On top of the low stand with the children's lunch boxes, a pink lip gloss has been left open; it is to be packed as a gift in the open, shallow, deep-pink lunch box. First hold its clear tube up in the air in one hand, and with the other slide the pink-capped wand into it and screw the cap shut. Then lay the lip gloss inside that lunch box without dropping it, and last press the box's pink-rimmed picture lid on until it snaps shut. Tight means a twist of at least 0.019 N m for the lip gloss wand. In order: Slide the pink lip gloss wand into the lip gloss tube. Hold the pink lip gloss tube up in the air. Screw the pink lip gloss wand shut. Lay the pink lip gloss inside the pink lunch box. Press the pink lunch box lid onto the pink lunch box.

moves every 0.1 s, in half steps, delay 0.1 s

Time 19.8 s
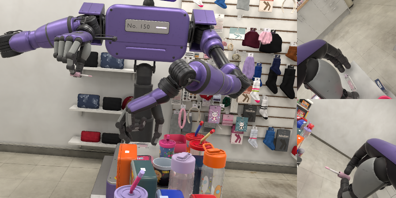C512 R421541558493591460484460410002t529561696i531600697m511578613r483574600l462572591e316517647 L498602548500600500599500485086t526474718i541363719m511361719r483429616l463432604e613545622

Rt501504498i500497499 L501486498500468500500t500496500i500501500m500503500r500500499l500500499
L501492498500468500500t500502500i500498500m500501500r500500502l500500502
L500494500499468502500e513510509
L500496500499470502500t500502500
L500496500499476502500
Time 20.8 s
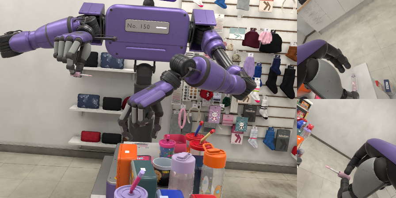C512 R421541558493591460484459410002t529561696i531600698m511578613r483574600l462572591e316518647 L498598547500600500596500529084t526473718i541363719m511363719r483430616l463432604e622548627

L500498503500500500500
hold
L499498502500496500500t500491500i500508500m500508500
L499498502500488500500t500488500i500512500m500512500
L500498503500480500500t500488500i500511500m500512500
L500498503500472500500t500490500i500511500m500512500
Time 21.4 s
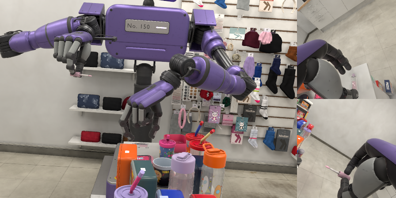C512 R421541558493591460484459410002t529561696i531600698m511578613r483574600l462572591e316518647 L497597547500600500594500535065t526464718i541373719m511373719r483430616l463432604e622548627

L500498503500468500500t500491500i500511500m500511500
L499498502498466499500t500491500i500511500m500510500
L499498502498466499500t500492500i500504500m500505500
L498500503498468499500t500497500i500503500m500503500
L498500503498468499500t500501500i500499500m501500500
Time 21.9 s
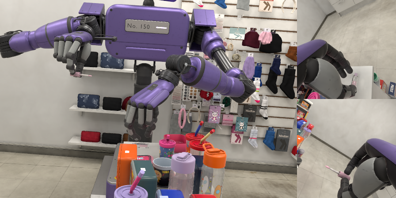C512 R421541558493591460484459410002t529561696i531600698m511578613r483574600l462572591e316518647 L498597547499600500577500564038t526450718i541386719m511387719r483430616l463432604e624553631

L498498503500468497500t500498499i500502500m500502500r500500499l501500499
L498498503500466497500t500498500m500501500r499500500l501500500e472508497
L499498502500466497500t500497500i500501500r500500499l500500499
L499498502500468497500t500494499i500502499m500502499r500499496l500499497
L498500503500468497500t500499500i500500501m500499500r500500501l500500501
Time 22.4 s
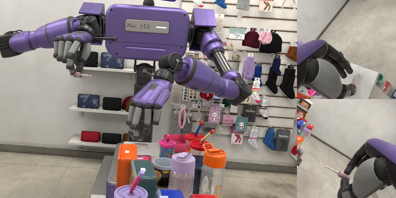C512 R421541558493591460484459410002t529561696i531600698m511578613r483574600l462572591e316517647 L498597547499600500551501586034t527448718i541388719m511388719r483430615l463432603e620557633

L496500502500468497500t500501500i500500501m500499500r500500502
L499498502501468496500
L499498502501466496500l501500500
L499498502501466496500
L496504502501468496500
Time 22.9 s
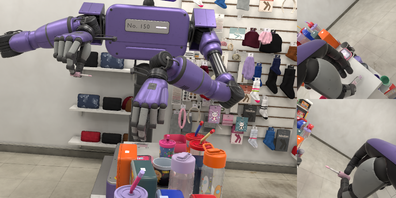C512 R421541558493591460484459410002t529561696i531600698m511578613r483574600l462572591e316517647 L498597547498600500520500598034t526448717i541388720m511388719r483429616l463432604e611562634

L496512502499470494500
L498522503501480496500e465504494
L499528502501492496500
L500530500
L500528503
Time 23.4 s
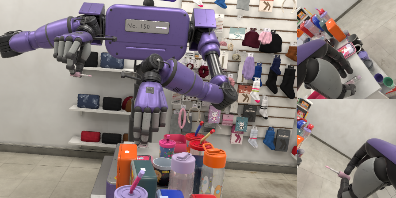C512 R421541558493591460484459410002t529561696i531600698m511578613r483574600l462572591e316518647 L498603546500600500500500600034t526448717i541388720m511388719r483429616l463432604e603565634

L500516503
L500506503
hold
Li500499499
hold
Lt500496500i500506499m500504500
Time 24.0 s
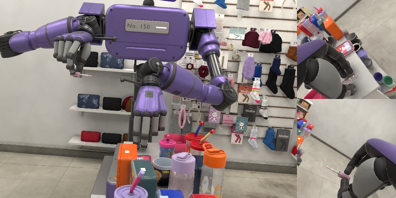C512 R421541558493591460484459410002t529561696i531600698m511578613r483574600l462572591e316518647 L498606547500600500501500600034t526448717i541388719m511388719r483429616l463432604e603566635

Li500504500
Lm500504500
Lt500496500i500503500m500504500
Lm500504500
Lt500496500i500504500m500504500
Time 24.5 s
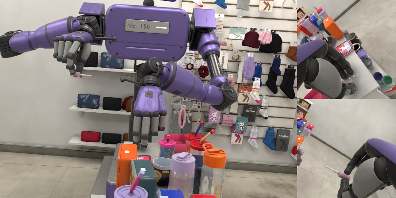C512 R421541558493591460484459410002t529561696i531600698m511578613r483574600l462572591e316518647 L497606547500600501501499600025t527444718i541394719m511394719r483429616l463432604e603566635

Lt500496500i500504500m500504500
Lt500495500m500504500
Lt500495500i500504500m500504500
Lt500500499i500504500m500499500
Lt500495498i500501499m500501499r500500499l500500499
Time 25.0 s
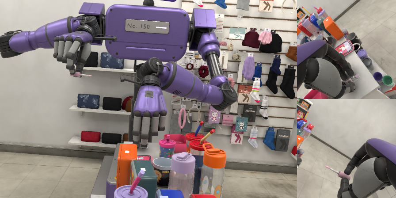C512 R421541558493591460484459410002t529561696i531600698m511578613r483574600l462572591e316518647 L497606547500600501501499600017t527441718i542398719m511399719r483429616l463432604e603566635

Lt500490497i499502499m500504498r500500495l500499496
Lt501485496i499503498m500506498l501499495
Li499505499r500500495l502499496
Lt501488497i499506498r500500495l501499496
Lr500499495l501499496
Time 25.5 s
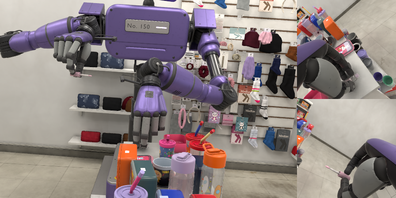C512 R421541558493591460484459410002t529561696i531600698m511578613r483574600l462572591e316518647 L498606547500600500501500600015t527439717i541398719m511398719r483429610l463430599e603566635

Lr500499495l500499496
Lr499499495l500499496
hold
L500494503r499499495l500499496
L500486503
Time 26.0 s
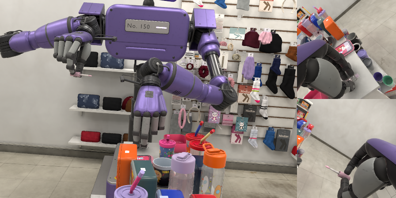C512 R421541558493591460484459410002t529561696i531600698m511578613r483574600l462572591e316518647 L498606547500600500501500600015t527439717i541398719m511398719r483429603l462429593e603566635

L499478502m499506497r500498497l500499497
L499474502
L500466500r500497498l500499499
Rt500503499 L500454500
L502436501497500500500e495474477
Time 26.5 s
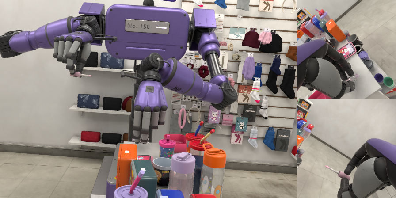C512 R421541558493591460484459410002t529561696i531600698m511578613r483574600l462572591e316518647 L498600547500600500501500600015t527439717i541398719m511399719r483426599l461427589e602565634

L502418504493502500500e499468474
L504404505486504499500e508472479
L507402507476506502500e522478486
R504496501 L510408510469508502500
R511490498 L511412508466508503500
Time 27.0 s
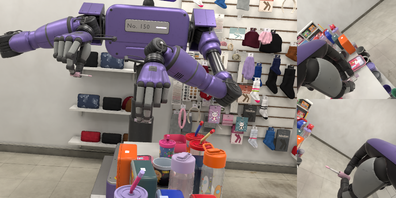C512 R421541558493591460484459410002t529561696i531600698m511578613r483574600l462572591e316518647 L499574546497598480504520598014t527439717i541398719m511399719r483425598l461427589e608558630

R518484496 L511416508466508503500
R523480495 L511418508467508501500e545488505
R527476493 L511420508467510501500e548486505
R530476492 L513418507466510503500e549490511
R530478492 L513426507465508504500e547496517
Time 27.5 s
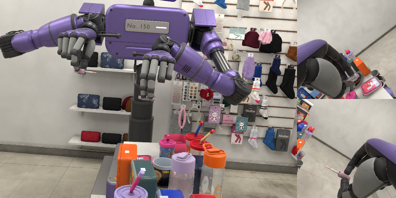C512 R427537556493591460484459410002t529561696i531600698m511578613r483574600l462572591e321517641 L502552546493587452510549587014t527439717i541398719m511399719r483425598l461427589e618556631

R530476489 L510434507465506504500e546502521
R529476491 L507450507465506504500e542512528
R529476491 L505464506464504506500e539522535
R531476491 L503476507463502508500e534528542
R530476492 L505482506461500506500e530530544
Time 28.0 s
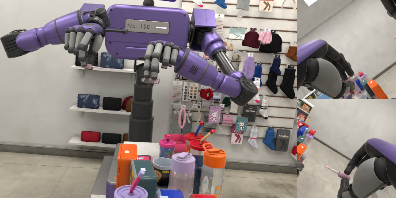C512 R435531552493591460484459410002t529561696i531600698m511578613r483574600l462572591e330515633 L504536546488566426511575565014t527439717i541398719m511399719r483425598l461427589e629558637

R527476493 L503484507461500506500e527530541
R529476491 L501486506463502508500e522528538
R530478492 L502486504463502508500e519524536
R532480493 L504486505463502508500e513520529
R532478493 L502484504464502506500e508516523
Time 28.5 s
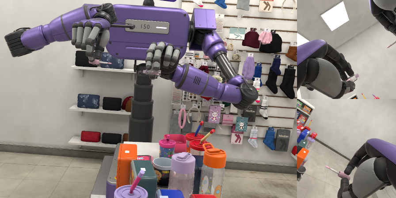C512 R444525549493591460484460410002t529561696i531600698m511578613r483574600l462572591e341512624 L505528546484531406505595530014t527439717i541398719m511399719r483425598l461427589e636566649

R532480493 L502486501464500506500e501512516
R532484493 L503484500462500505500e495508506
R535488496 L502486501464502506500e493504500
R537492500 L500490500469502505500e489500492
R538494502 L500490500476500502500
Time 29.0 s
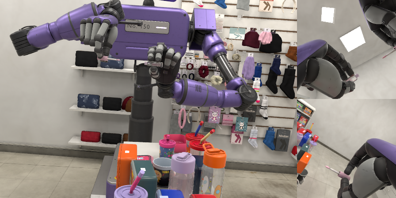C512 R452521547493591460484460410002t529561696i531600698m511578613r483574600l462572591e349510619 L506522545483499401499600499014t527439717i541398719m511399719r483425598l461427589e636569652

R538496505 L499494502486500502500
R538498502e532504486
R535498503e525500489
R526498501
R516496504498498499500 L499498502501500498500
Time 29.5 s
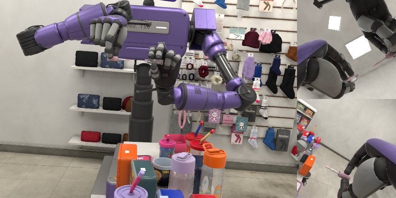C512 R462521547493591460484459410002t529561696i531600698m511578613r483574600l462572591e359509614 L506520545483490402498599490014t527439717i541398719m511399719r483425598l461427589e634569651

hold
R500498503
R499498502
hold
R506498502
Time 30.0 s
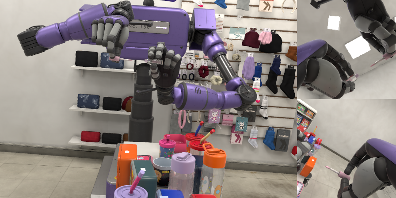C512 R463521547493591459484459410002t529561696i531600698m511578613r483574600l462572591e360509613 L506521545483490402498600490014t527439717i541398719m511399719r483425598l461427589e635568651

R514498501501502498500
R528498498500506497500
R541498495500508497500 L500498503
R541498495500508497500e547496482
R532498496498506499500e532484486
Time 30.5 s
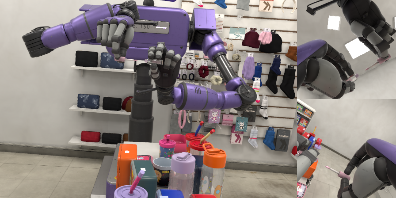C512 R470521546494592460480460411002t529561696i531600698m511578613r483574600l462572591e367510611 L506521545483490402498600490014t527439717i541398719m511399719r483425598l461427589e634569651

R523498499498504499500e516482492
R517496500t499503499e508492496
R519496501e510500497
R522500501e512504497
R521498498
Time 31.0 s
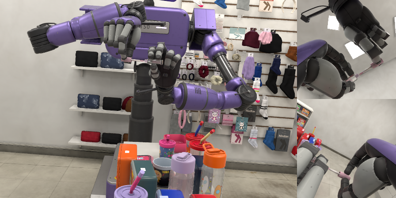C512 R476521545493591460477460412002t528561696i531601698m511578613r483574600l462572591e374505607 L506521545483490402498600490014t527439717i541398719m511399719r483425598l461427589e635569651

R517496500
R517496500
R524498500
R530498497e518500496
R530498497
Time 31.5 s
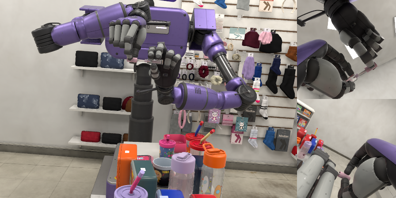C512 R482521544493592460477460411002t528561696i531601698m511578613r483574600l462572591e380505606 L506520545483490402498600490014t527439717i541398719m511399719r483425598l461427589e635569651

R527498500
R522500501
R512498501
hold
R500498503
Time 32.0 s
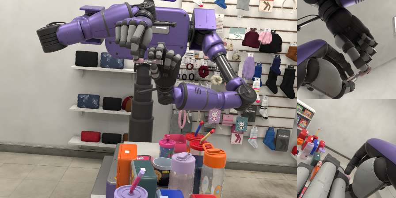C512 R487521543493591460477460412002t528561696i531601698m511578613r483574600l462572591e386503604 L506521545483490402498600490014t527439717i541398719m511399719r483425598l461427589e635569651

hold
hold
hold
R504496505
R506496505e496496499
Re497498500
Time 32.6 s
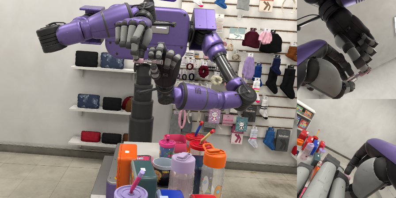C512 R488521543493591460477460412002t528561696i531601698m511578613r483574600l462572591e386504604 L506521545483490402498600490014t527439717i541398719m511399719r483425598l461427589e635569651

R503496502
R503498502
R503498502
R506498502 Lt500489497i499506498r499499499
R506498502
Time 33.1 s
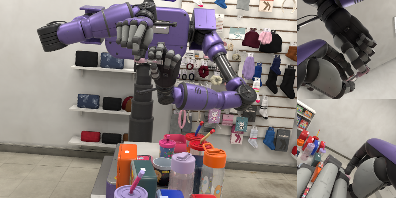C512 R489521543493591460477460412002t528561696i531601698m511578613r483574600l462572591e386502604 L506521545483490402498600490014t527439717i541398719m511399719r483425598l461427589e635568651

R506498502
R506498502
hold
R505498504
hold
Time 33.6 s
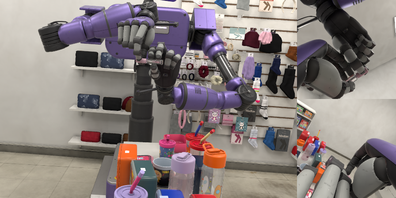C512 R490521543493591460477460412002t528561696i531601698m511578613r483574600l462572591e388502604 L506521545483490402498600490015t526439717i541399719m511399719r482425598l461427589e635568651

hold
hold
Rt500502499i500498499 Lt501487497i499507498m500506498
Rt501500500i500499500l500500501 Lt501487496
Rt500498500i500502500l500500501
Rt500497500i500503500l501500500 Lm500507497
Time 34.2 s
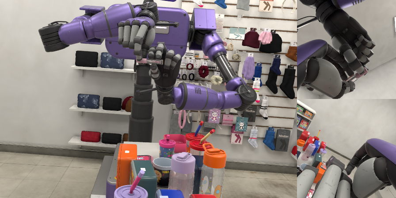C512 R491521543493591460477459412002t529561696i531601698m511578613r483574600l462572591e388502604 L506521545483490402498600490014t526439717i541399719m511399719r482425598l461427589e635568651

Rt500496500i500504500l501500500
Rt500493500i499508500m500499504r500499503l501499502
Rt500491500i498510500m500499509l500500505
Rm500500511r500497511l500499506
Ri499504500m499500510l500499506
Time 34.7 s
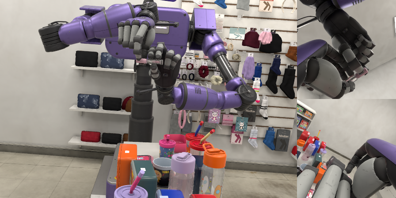C512 R491521543493591460477459412014t529553696i530610698m511577617r483573603l462571594e388502604 L506521545483490402498600490014t526439717i542399719m511399719r482425598l461427589e635568651

Rm500498506r499500506
R499498502497496493500t501500500m500499505r500500504l501500503
R496498502497492480500r500500504l501500503
R488502503495486467500
R483504503492478450500r500499502l501499502e373588554
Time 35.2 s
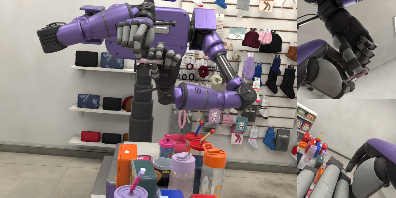C512 R491521543500591459477460411020t529549696i529614698m511576629r483571614l462570601e384505605 L506521545483490402498600490014t526439717i542399719m511399719r482425598l461427589e635568651

R482506502489474440500e351606577
R482504502489474440500l501499501e357608592
R483504503488476442500m500500501l501499501e372604603
R486504502489478443500e390598608
R488506503489478443500e411596611 L498498503497500500500
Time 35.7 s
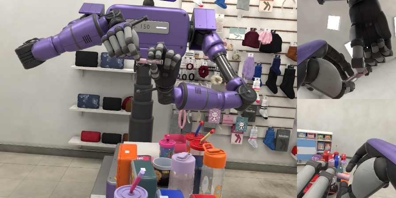C512 R491522542551576458479464409020t529549696i529614698m511576629r483570616l463569604e351528624 L506520545483490402498600490014t526439717i542399719m511399719r482425598l461427589e635569651

R490506500488478445500e430594607 L499498502
R490506500484480447500e455596603
R492506501477482454500
R493506503470482459500
R494506501468482462500
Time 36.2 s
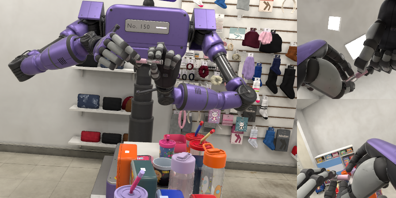C512 R492521542586540468484462409020t530549696i529614698m511576630r483570616l463568604e333548650 L506520545483489402498599489014t526439717i542399719m511399719r482425598l461427589e635569651

R496508499463484469500
R497506500458486477500
R499506502456488483500
R500504500452490488500
R500502500445492495500
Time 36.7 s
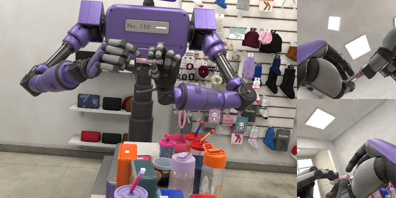C512 R492520543597510478490433426020t529549696i529614698m511576630r483570616l463568604e343571665 L506520545483489402498599489014t526439717i542399719m511399719r482425598l461427589e635569651

R500500500438494500500
R502500501435494505500
R503498500427496509500
R503494500419498513500 L500498503
R503494502414498517500
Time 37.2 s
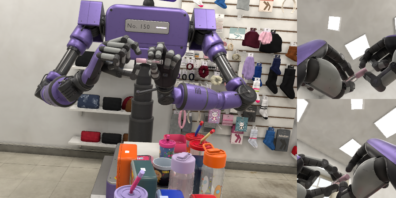C512 R491520543598500482497402481020t529549696i529614698m511576630r483570616l463568604e364580659 L506520545483489402498599489014t526439717i542399719m511399719r482425598l461427589e634569651

R503494502410496519500
R505496504405496523500
R504494505400496526500
R504494505397496527500
R502494504396496529500 Lt502487497m499507497
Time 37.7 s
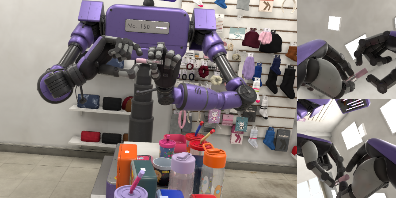C512 R492519544598497481511427567020t529549696i529614698m511576630r483570616l463568604e373565637 L506521545483489402498599489014t526439717i542399719m511399719r482425598l461427589e634569651

R502496504395498530500
R499496504396498529500
R498498506396498529500
R499500504394498527500
R498500503395498526500e467460491
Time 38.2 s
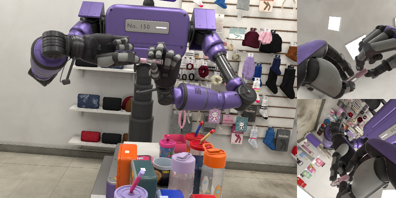C512 R492519545598497482518524595020t529549696i529614698m511576630r483570616l463568604e367545625 L506520545483489402498599489014t527439718i542399719m511399719r482425598l461427589e634569651

R496500505398500525500
R496500502396500524500
R497500500396500524500
R497502500398500522500
R497500500397500520500e460526542
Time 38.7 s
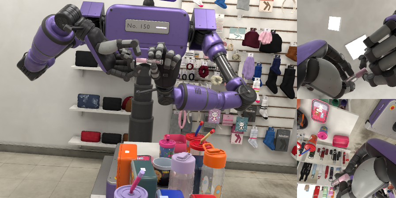C512 R492520545598500482505597525020t529549696i529614698m511576630r483570616l463568604e351541630 L506520545483489402498599489014t527439718i542399719m511399719r482425598l461427589e634569651

R496500502400500519500
R496500502403500519500
R497498500405502516500
R497498500406502514500
R498500503406502514500
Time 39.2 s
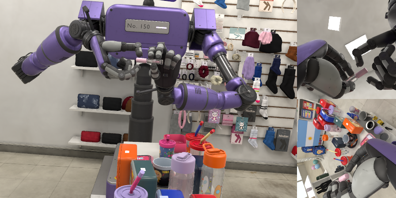C512 R492521544599502484488573432020t529549696i529614698m511576630r483570616l463568604e339550645 L506520545483489402498599489014t527439718i542399719m511399719r482425598l461427589e635568651

R496498502407502512500
R498498503409502511500
R499498502415504508500
R499500504424504507500
R499500504429504506500
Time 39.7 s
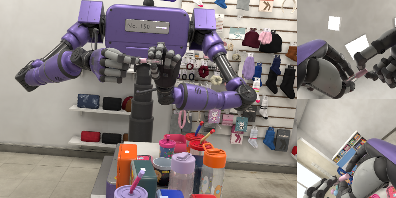C512 R492520543599503485485489402020t529549696i529614698m511576630r483570616l463568604e337564661 L506520545483489402498599489014t527439718i542399719m511399719r482425598l461427589e635568651

R499500502428504507500
R500498500425502508500
R502496501424500507500
R503496500424500510500
R503496500426500511500
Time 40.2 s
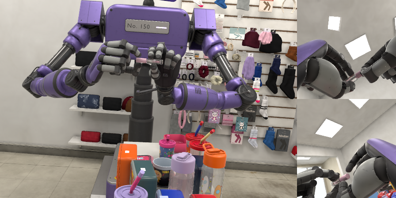C512 R492520543599502483490423436020t529549696i529614698m511576630r483570616l463568604e345571662 L506520545483489402498599489014t527439718i542399719m511399719r482425598l461427589e635568651

R504494501427498512500e506422406
R506496502432498513500e508408400 Li498508497
R506496499439496513500e511406407
R506494499451496514500e516416420
R504496501468496514500e514434439
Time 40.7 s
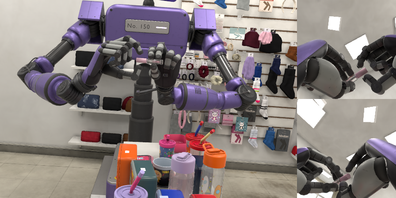C512 R493519543598498481498400501020t529549696i529614698m511576630r483570616l463568604e346554643 L506520545483489402498599489014t527439718i541399719m511399719r482425598l461427589e634569651

R503496502487496508500 L499498504500500500500
L499498504
hold
hold
R499500504t500506500i501494500e512488484
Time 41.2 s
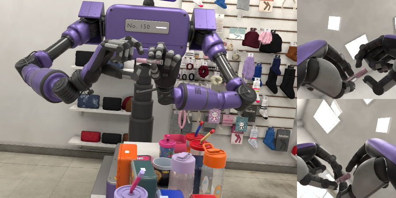C512 R494519542598500483503401516020t529549696i529614698m511576630r483570616l463568604e346546637 L506521545483490402498599490014t527439718i541399719m511399719r482425598l461427589e634569651

R501502506e510486483
Ri501494500
R500500503499500502500t500502500i501494500
Ri501494500
Rt500502500i501494500 L499498502
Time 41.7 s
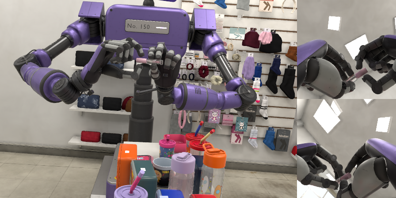C512 R494520543598500483503401516010t530555696i530607698m511576630r483570616l463568604e345544636 L506520545483489402498599490014t527439718i541399719m511399719r482425598l461427589e635569651

Rt500503500i500494500
Rt500504500i500494500
Rt500504500i500499499
Rt500504500
R500498503t500500499i500496498m499500499r500500499
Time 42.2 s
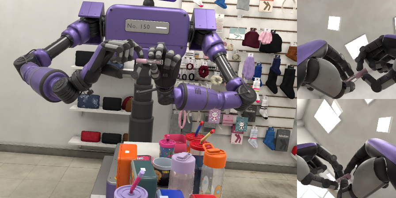C512 R494520543598501483504401517003t530559696i531601699m511576630r483570616l463568604e345544636 L506521545483489402498599490014t526440718i541400718m511399719r482425598l461427589e634569651

Rt500501499i501493498m500500495r500501495l500501496
Rt500502499m500499494r500500495l501501495
Rt500504499i501494498m500500494r500500495
Rm500500494r500500495l501501496
R498498503m500500494r500501495l501501496
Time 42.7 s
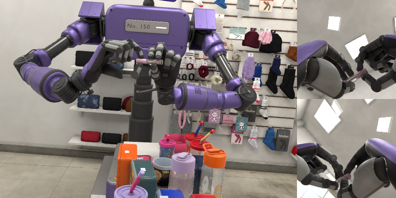C512 R494520543598501483504401516002t529559696i531599698m511576624r483570611l463569599e345544636 L506521545483489402498599490014t526440718i541400718m511399719r482425598l461427589e634569651

Rm500500495r500501495l501501496
Rm500500495r499501495l500501496 Lt502486496i499506498
Rm500500495r499501495l500501496
Rm500501495r499501495l500501496
R500498503508500499500e513500492
